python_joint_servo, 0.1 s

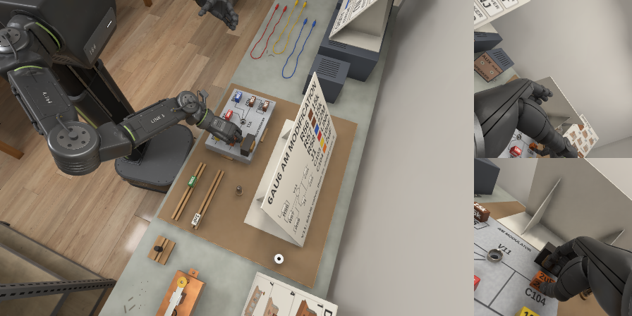R joints 83 45 -108 106 22 -60 102, 592 -171 89, 26 8 -96, 95 -18 24, 20, tips 12 20 104, 22 53 106, 4 53 105, -8 36 47, -18 35 43. L joints 28 54 -32 131 39 -24 128, 492 84 327, 17 -98 12, -97 -14 18, 81, tips 13 10 103, 18 -89 104, 3 -89 105, -11 -90 102, -24 -88 86. Torso joints 769. Base. Camera 714 -563 820, -12 40 -91, 97 23 -2
right.servo_j([1.453, 0.789, -1.885, 1.848, 0.384, -1.045, 1.781])
right.gripper.move(0.020)
right.move_thumb(0.012, 0.020, 0.104)
right.move_index(0.022, 0.053, 0.106)
right.move_middle(0.004, 0.053, 0.105)
right.move_ring(-0.008, 0.036, 0.047)
right.move_little(-0.018, 0.035, 0.043)
left.servo_j([0.488, 0.947, -0.554, 2.285, 0.681, -0.418, 2.234])
left.gripper.move(0.081)
left.move_thumb(0.013, 0.010, 0.103)
left.move_index(0.018, -0.089, 0.104)
left.move_middle(0.003, -0.089, 0.105)
left.move_ring(-0.011, -0.090, 0.102)
left.move_little(-0.024, -0.088, 0.086)
torso.move(0.769)
base.move(0.000, 0.000, 0.000)

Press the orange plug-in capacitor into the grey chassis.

right.servo_j([1.488, 0.805, -1.868, 1.877, 0.433, -1.064, 1.745])
right.gripper.move(0.027)
right.move_thumb(0.013, 0.019, 0.104)
right.move_index(0.020, 0.058, 0.105)
right.move_middle(0.005, 0.058, 0.105)
right.move_ring(-0.008, 0.034, 0.051)
right.move_little(-0.017, 0.033, 0.048)
